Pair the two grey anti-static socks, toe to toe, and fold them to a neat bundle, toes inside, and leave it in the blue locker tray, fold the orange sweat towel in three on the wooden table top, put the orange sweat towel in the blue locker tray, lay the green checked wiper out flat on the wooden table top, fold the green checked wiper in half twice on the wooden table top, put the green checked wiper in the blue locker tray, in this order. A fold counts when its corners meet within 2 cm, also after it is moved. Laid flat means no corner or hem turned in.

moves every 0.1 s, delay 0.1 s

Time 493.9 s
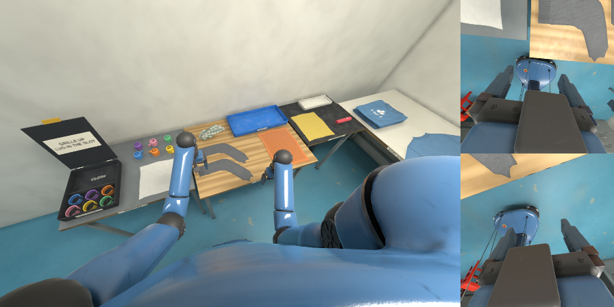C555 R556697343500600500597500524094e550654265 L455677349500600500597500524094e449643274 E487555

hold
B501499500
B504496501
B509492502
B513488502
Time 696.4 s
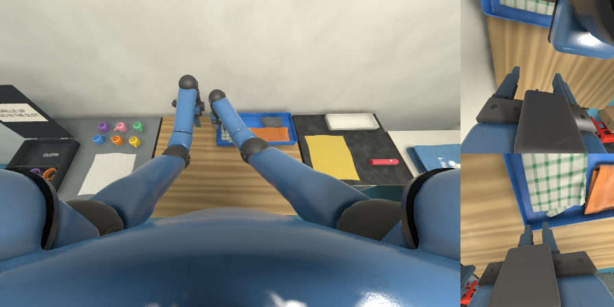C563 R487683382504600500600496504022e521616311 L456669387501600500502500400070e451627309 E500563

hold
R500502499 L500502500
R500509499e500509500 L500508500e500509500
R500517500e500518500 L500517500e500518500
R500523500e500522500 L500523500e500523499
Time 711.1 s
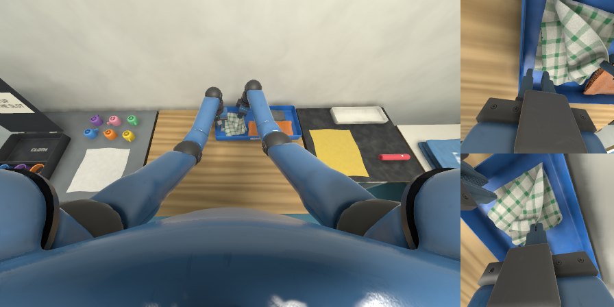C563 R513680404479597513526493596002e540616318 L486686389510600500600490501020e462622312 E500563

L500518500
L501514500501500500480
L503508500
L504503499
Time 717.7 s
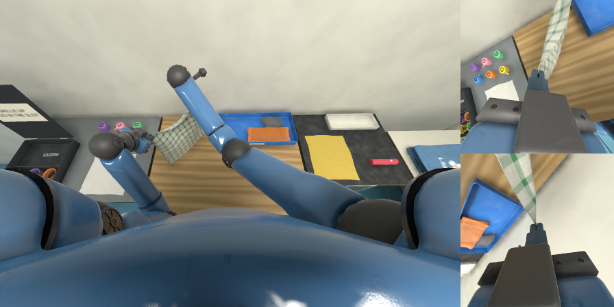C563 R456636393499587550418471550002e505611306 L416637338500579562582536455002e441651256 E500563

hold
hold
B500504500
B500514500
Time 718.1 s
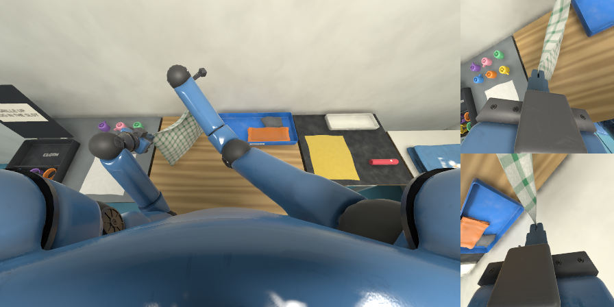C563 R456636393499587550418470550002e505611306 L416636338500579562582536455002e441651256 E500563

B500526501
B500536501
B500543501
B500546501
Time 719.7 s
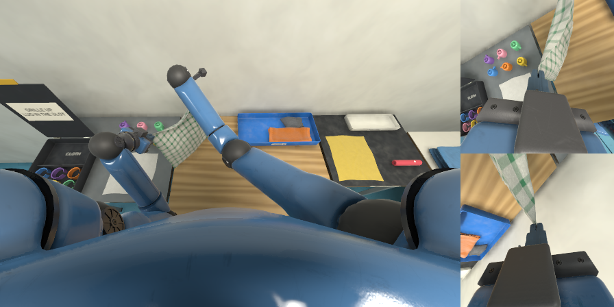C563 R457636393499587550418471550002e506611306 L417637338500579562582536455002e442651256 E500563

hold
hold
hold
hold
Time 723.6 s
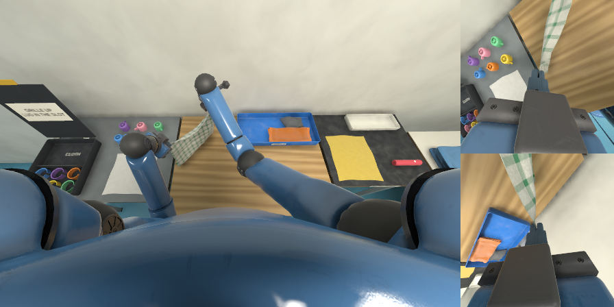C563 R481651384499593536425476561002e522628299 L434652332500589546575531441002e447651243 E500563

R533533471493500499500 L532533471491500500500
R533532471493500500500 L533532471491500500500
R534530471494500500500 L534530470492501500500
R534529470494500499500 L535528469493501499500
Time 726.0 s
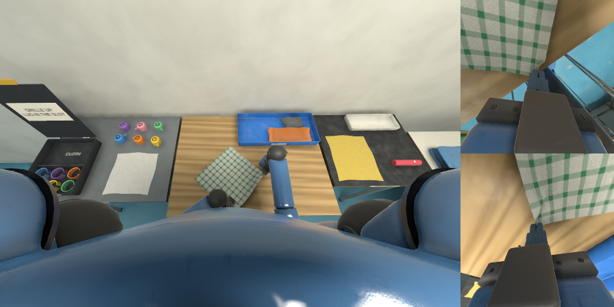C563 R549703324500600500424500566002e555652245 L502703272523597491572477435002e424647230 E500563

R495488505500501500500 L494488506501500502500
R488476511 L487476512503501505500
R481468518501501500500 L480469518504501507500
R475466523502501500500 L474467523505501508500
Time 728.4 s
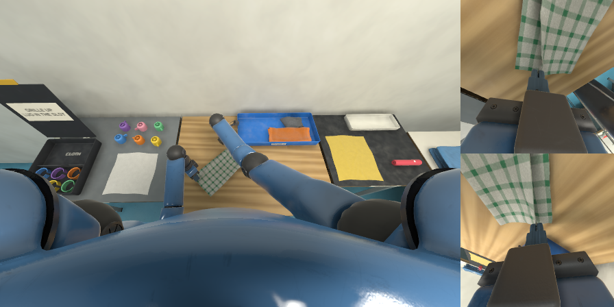C563 R502703365531595494432527568002e522626302 L454703314521596482571473435002e447652245 E500563

hold
hold
hold
R499505501500502500500 L495505504498502499500
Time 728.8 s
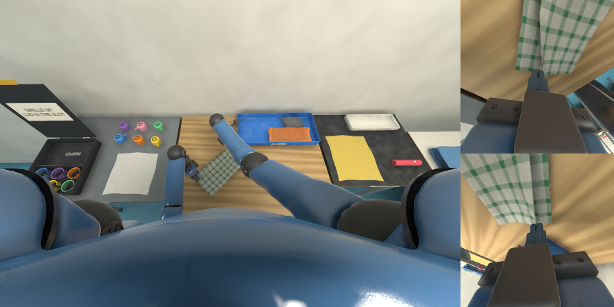C563 R502703365531595494432527568002e522626302 L454704314521596482571473435002e447652245 E500563

R497511503500504500500 L490511509497504497500
R496512504500504500500 L489512512497504497500
R497510503500504500520 L491511510497504497520
R499506501 L495506505
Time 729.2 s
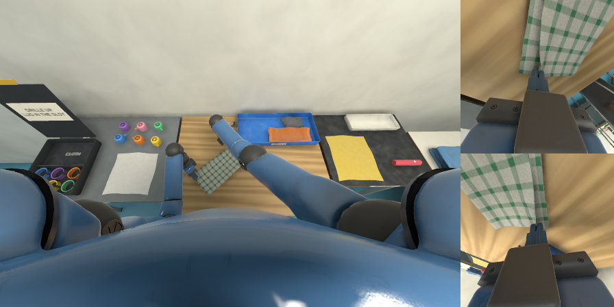C563 R501708366531595492436527572002e519618308 L450709318524594476566466432002e446651252 E500563

R500501500
L500499499
hold
L500500500
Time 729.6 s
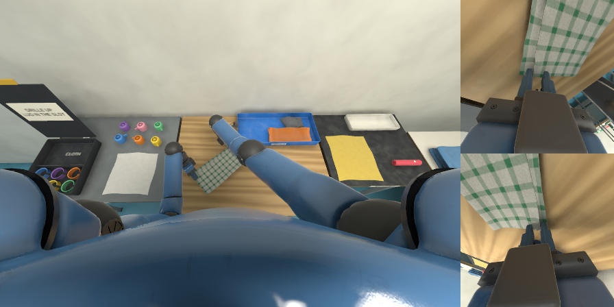C563 R500708367531595492436527572022e518616310 L449709319524594476565466432022e445651254 E500563

R499499501500500501522 L500499501500500501522
R496495503501500505500 L499494504504500504500
R494489503502499509500 L498488507508500507500
R493485502503499511500 L498485507510500509500
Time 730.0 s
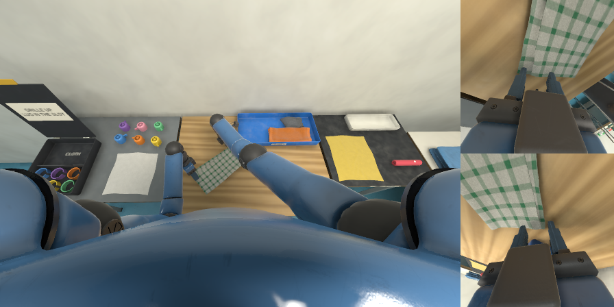C563 R499706367524597493434521572044e522623305 L449706320519596482567474430044e446651251 E500563

R492483503504499512500 L497483509511500510500
R492483504503498513500 L497483509511500510500
R495490502502499508500 L498489506507500506500
R498497501
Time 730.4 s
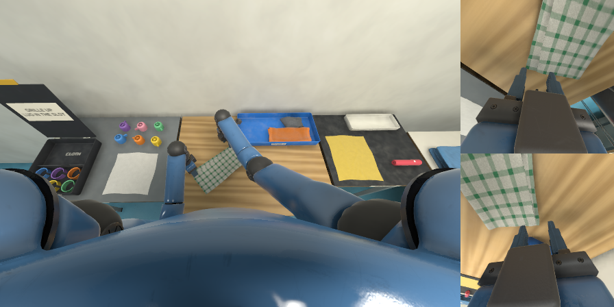C563 R496699369508600498431507572044e527630300 L448700324506600496569493428044e446652247 E500563

hold
hold
hold
hold
hold
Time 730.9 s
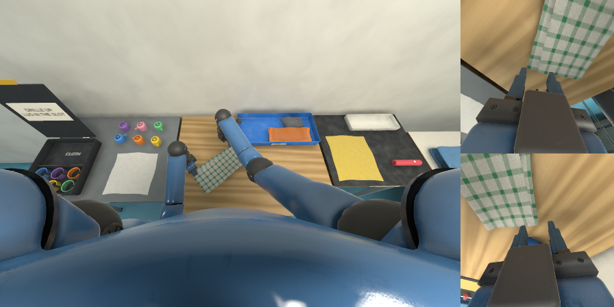C563 R496699369508600498431507572044e527630299 L448700324506600496569493428044e447652247 E500563

L501500499
hold
L500500500500500501500
L500499500
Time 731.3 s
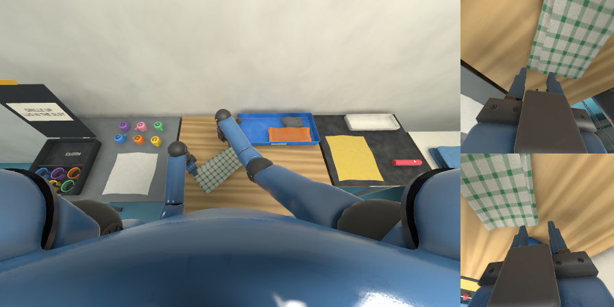C563 R496699369508600498431507572044e527630299 L448700324506600496569493428044e446652247 E500563

hold
L501504499500500500478
L504512497501501501500
L505517495501502501500
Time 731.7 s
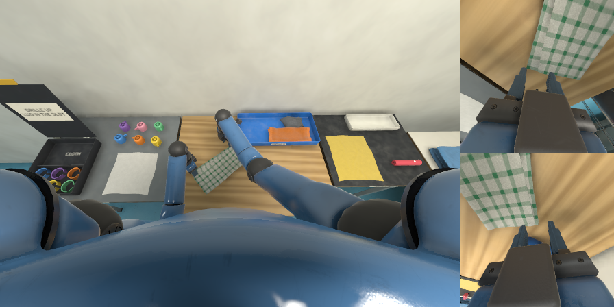C563 R496699369508600498431507572044e527630299 L448701324505600496569493428044e446652247 E500563

L505518495502503501500
L504518497
L502516498
L502511499500500500478
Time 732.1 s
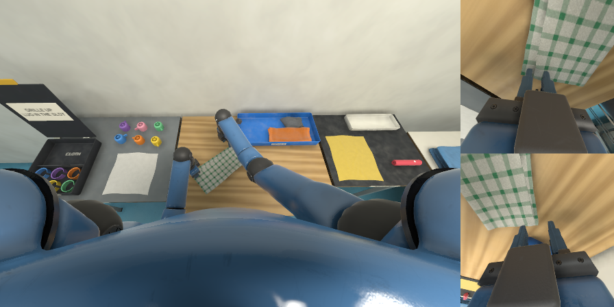C563 R496699369508600498431507572044e527630300 L450709322503600498567496426022e446651243 E500563

L503505497
L504501495
L504501495
L503502496
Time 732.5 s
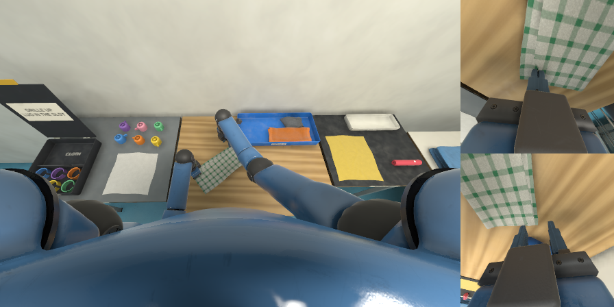C563 R496699369508600498431507572044e527630300 L452711321503600498567496426002e446651242 E500563

hold
hold
hold
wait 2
L502493497501500501500
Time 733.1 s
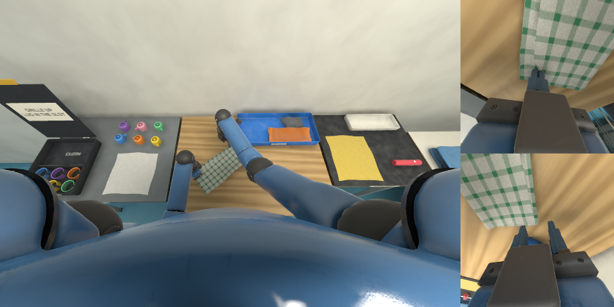C563 R496699369508600498431507572044e527630300 L452711320503600498567496426002e446651242 E500563

L504485496503500503500
L505479496
L506476495
L506478496
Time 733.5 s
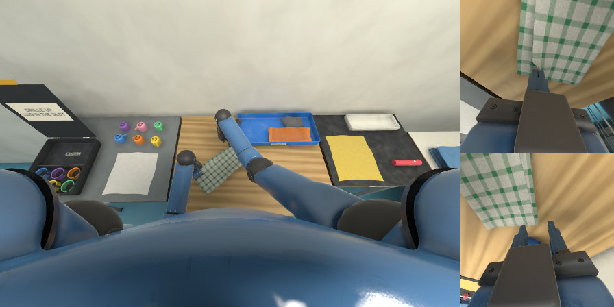C563 R496699369508600498431507572044e527630299 L454704319500600501567500425002e446651239 E500563

L505482497
L503490498
L501497499
hold
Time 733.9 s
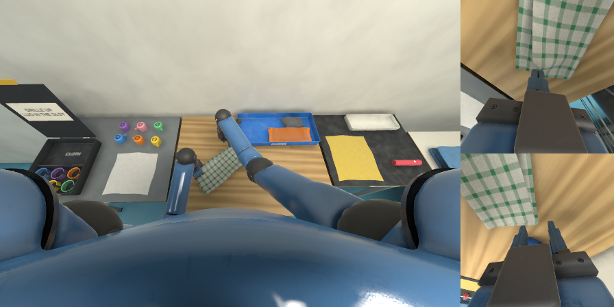C563 R496699369508600498431507572044e527630299 L456698317500600500567500425002e446651239 E500563

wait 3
L508489498
L516477496
L523470494503500500500
L527468493506500500500
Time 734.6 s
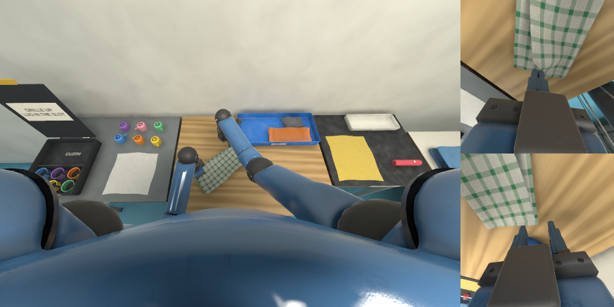C563 R496699369508600498431507572044e527630299 L461691316500600501567501425002e445651239 E500563

L524473493509500500500
L519481495509500499500
L510490498506500499500
hold
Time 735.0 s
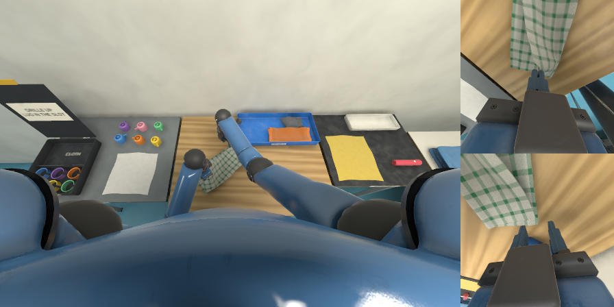C563 R496699369508600498431507572044e527630300 L470681314500599514567510426002e442651236 E500563

L500500500
hold
hold
hold
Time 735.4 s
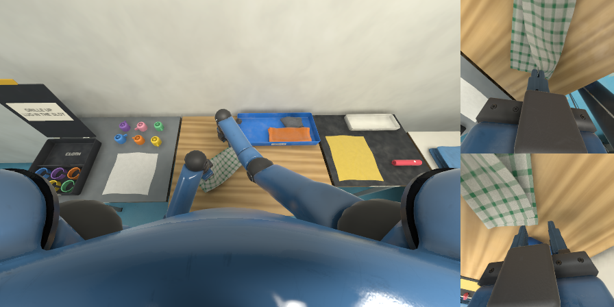C563 R496699369508600498431507572044e527630299 L470681314500599514567510426002e442651236 E500563

R500499498500510501480 L495503502497500500500
R501498498501521501500 L490507504494500499500
R502497498502528501500 L486510505491500498500
R502497497503533501500 L484511506489500498500
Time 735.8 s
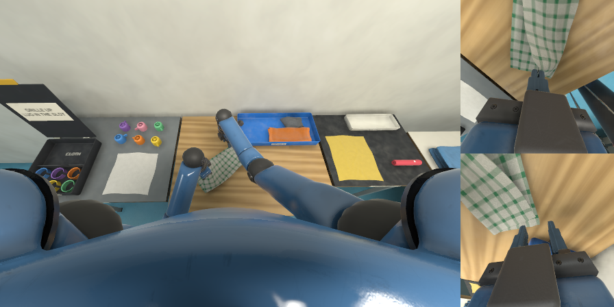C563 R496699368506600498453505588043e528631298 L466684315502600506567503426002e444651239 E500563

R502498497503536501500 L483512506490501497500
R502499497502536501500 L483514507492501497500
R501499497502536501500 L483515507493500496500
R501500497501536501500 L484516507494500495500
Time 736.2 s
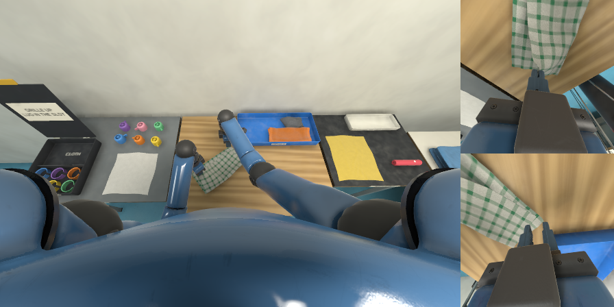C563 R497698367504600499506500600024e530634296 L459690318508599492566489426002e446652246 E500563

R502502497501534502500 L486516507495500496500
R502502498501532502500 L488516506495500496500
R501502498501531501500 L490517505495500496500
R501502498501529501500 L492517505496500496500
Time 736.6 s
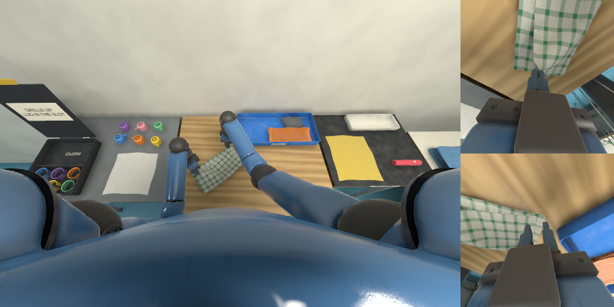C563 R497699366501600500553500585024e531635294 L453697321515598484565478427002e446651251 E500563

R501503498501525501500 L493514504496500497500
R501502498500520501500 L494511503497500498500
R500501499500511501500 L497506501
hold
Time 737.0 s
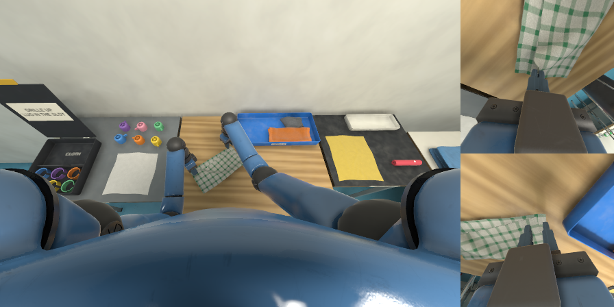C563 R498700365500600500576500565024e533636293 L451702322518596480564473428002e446651254 E500563

L500499500500500500500
hold
R500499500 L500500500
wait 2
L500500501
hold
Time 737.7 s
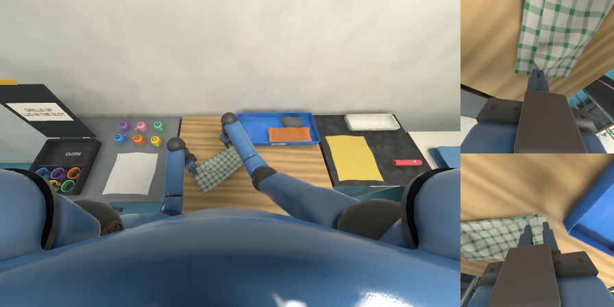C563 R498700365500600500576500565024e532636293 L451702322518596480564473428002e446651254 E500563

hold
hold
R500501499500492500497
R499502499500483500500
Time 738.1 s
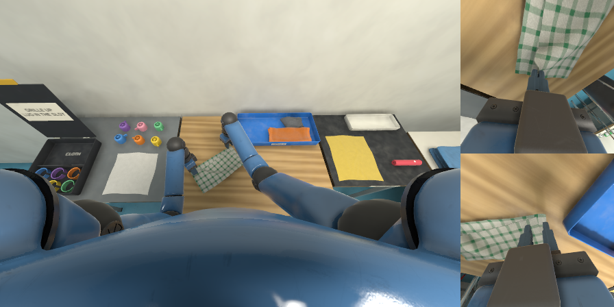C563 R498700365500600500572500569024e532636293 L451703323518596480564473428002e446651255 E500563

R499503498499479500500
R499503499499478500500
R499503499500478500500
R499503499500479500500
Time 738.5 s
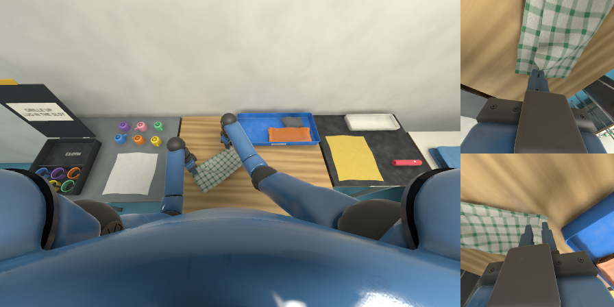C563 R497702365500600499546501589021e532636293 L451703322518596480564473428002e446651255 E500563

R499503498500479500500
R499503499500478500500
R499503499499478500500
R499503499499479500500
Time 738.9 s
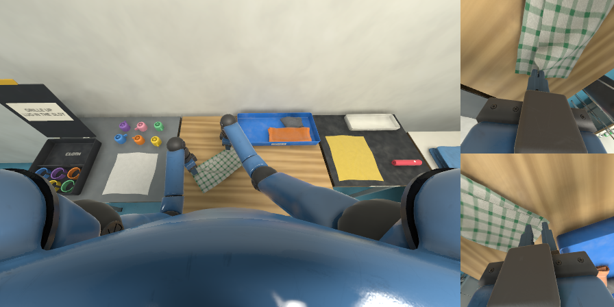C563 R497703364500600498514502599021e532636294 L451703323518596480564473428002e446651255 E500563

R499503498500479500500
R500503498500478500500
R500503499500478500500
R499503499500478500500
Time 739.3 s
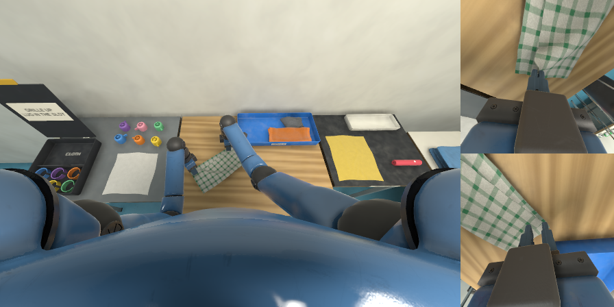C563 R497704364501600498481502598021e531636294 L451703322518596480564473428002e446651255 E500563

R499503499499479500500
R499503499499479500500
R499503499500478500500
R500503499500478500500
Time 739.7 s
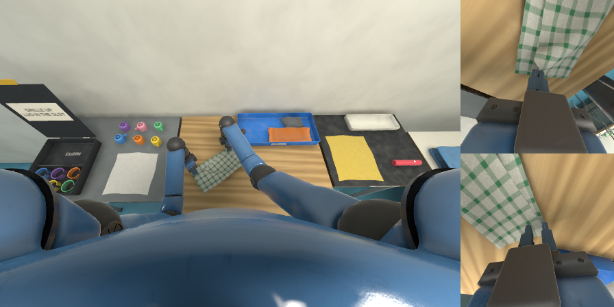C563 R496706363502600498450503586021e531635294 L451703322518596480564473428002e446651255 E500563

R500502499500479500500
R500503499500481500500
R499510499500488500500
R499516499500495500479
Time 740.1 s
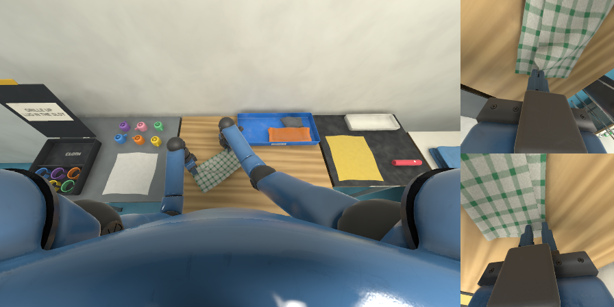C563 R496709363502600498429503570021e530635294 L451703323518596480564473428002e446651255 E500563

R501511498
R503503497
R505502495
R505502495
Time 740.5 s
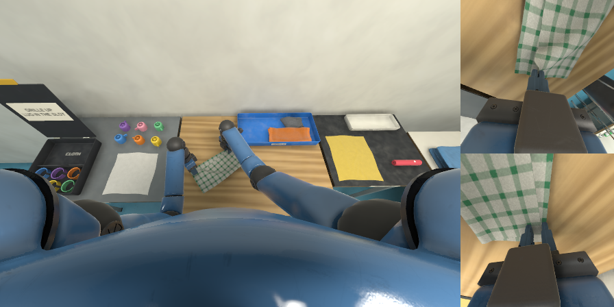C563 R497711362502600498428503569006e531636293 L451703323518596480564473428002e446651255 E500563

R504502496
hold
hold
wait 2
R501491499501500501535
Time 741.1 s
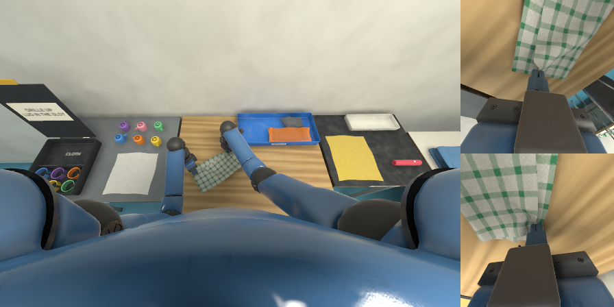C563 R498711361502600498428503569001e532636292 L451703323518596480564473428002e446651255 E500563

R500481499502500502500
R499476501
R498477501
R499485501
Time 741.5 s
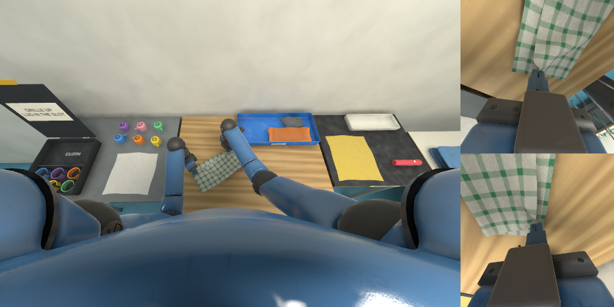C563 R497703361500600500428500569004e533638290 L451702323518596480564473428002e446651255 E500563

hold
hold
hold
hold
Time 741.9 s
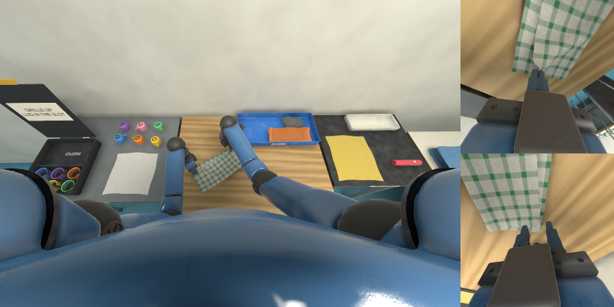C563 R497701361500600500428500569036e533638290 L451703322518596480564473428002e446651254 E500563

R502511500500504500486
R504523501500508500500
R504525501499506500500
R502520501
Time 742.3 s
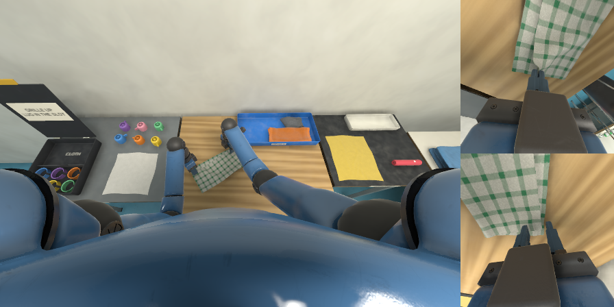C563 R498709362500600499433501574036e533637291 L451702323518596480564473428002e446651255 E500563

R500512500
hold
R500502498501500500490
R500502499500500500490
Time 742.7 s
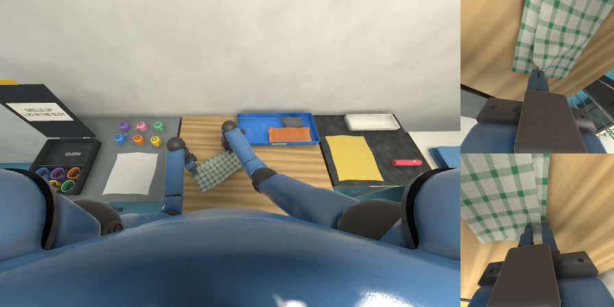C563 R498711362500600499433501574016e532637292 L451703323518596480564473428002e446651255 E500563

R501502499500500500494
R501502499500500500494 L500500500
hold
hold
hold
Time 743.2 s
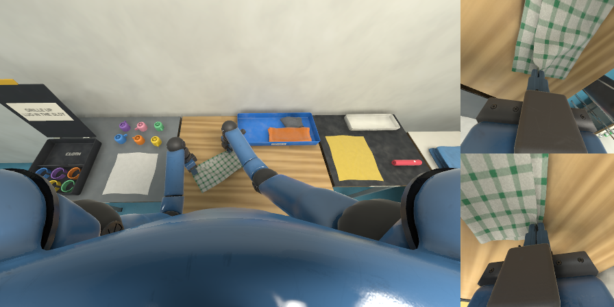C563 R498711362500600500433500574006e533637292 L451703322518596480564473428002e446651255 E500563

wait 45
R501495497
R502487497
R502483498500500500495
R502484498
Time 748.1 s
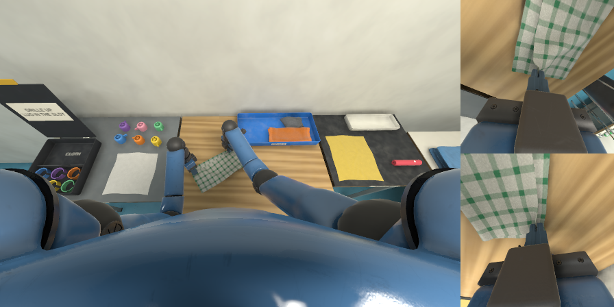C563 R499707361500600500433500574003e534638290 L451703322518596480564473428002e446651254 E500563

R501490498
R500497499500500500500
hold
hold
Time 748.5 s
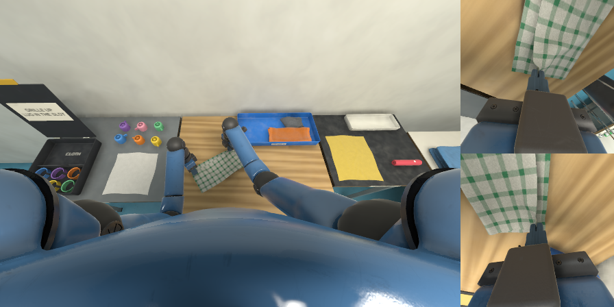C563 R499704361500600500433500575002e534639290 L451702322518596480564473428002e446651255 E500563

hold
hold
R496487504502499500500 L497488502505499500500
R492473508504499500500 L494475504510498501500
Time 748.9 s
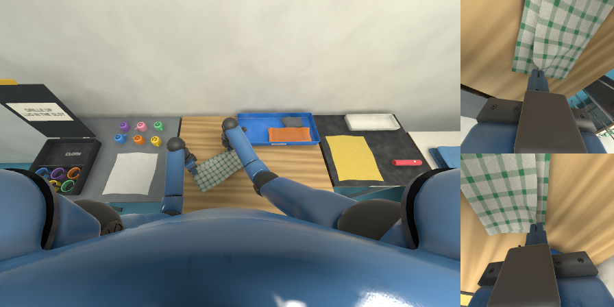C563 R499702362500600501433499574002e534639289 L450701323518597483564475427002e446651253 E500563

R489462510505498500500 L491465505515497501500
R487457511505498500500 L490459506518496502500
R485454512505498500500 L489456507519496502500
R484454513506497500500 L489455509519497502500
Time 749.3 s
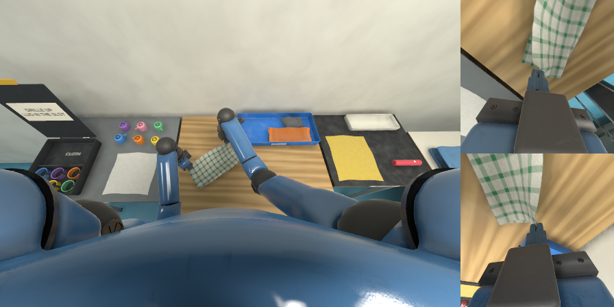C563 R493684367500600509431493572002e530636292 L446683326516598509568496427002e447652245 E500563

R484455515506497499500 L487455510519496503500
R482456517507497499500 L486457510517496503500
R478457520509496500500 L484459512514495502500
R476460522510496499500 L482461513512494502500
